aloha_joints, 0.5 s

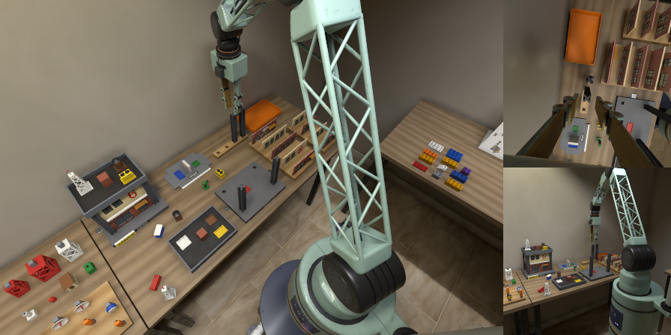R joints 97 33 95 0 52 -109, -67 -784 220, 0 0 -100, -20 98 0, 44. Torso joints 30. Base. Camera 343 -22 930, -33 -49 -80, -83 55 1
[1.694, 0.579, 1.658, 0.000, 0.907, -1.896, 0.25, 0.030, 0.000, 0.000, 0.000]

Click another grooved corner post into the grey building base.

[1.694, 0.590, 1.677, 0.000, 0.875, -1.887, 0.25, 0.030, 0.000, 0.000, 0.000]
